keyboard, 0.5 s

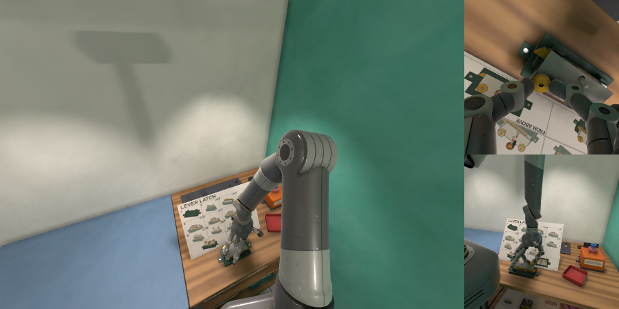R 53 827 429, 0 100 0, -59 0 -81, 18, tips 0 -22 175, 30 110 168, 0 19 177, -30 108 170. Base. Camera 906, 0 56 83, 100 0 0

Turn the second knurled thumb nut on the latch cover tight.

> f1 e34 z5 thumb 0 -7 1 index 0 2 -1 middle 0 8 2
